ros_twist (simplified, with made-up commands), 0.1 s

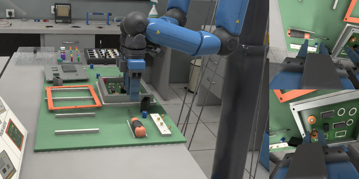R 399 75 929, 0 0 -100, 0 -100 0, 27. L 420 259 966, 0 0 -100, 0 -100 0, 41. Base. Camera 637 1238 1342, -21 -92 -34, -98 20 5

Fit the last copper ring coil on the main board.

right_twist: {linear: {x: 0.000, y: 0.000, z: 0.000}, angular: {x: 0.00, y: 0.00, z: 0.00}}
right_gripper: {position: 0.000}
left_twist: {linear: {x: 0.000, y: 0.000, z: 0.000}, angular: {x: 0.00, y: 0.00, z: 0.00}}
left_gripper: {position: 0.041}
cmd_vel: {linear: {x: 0.000, y: 0.000}, angular: {z: 0.00}}
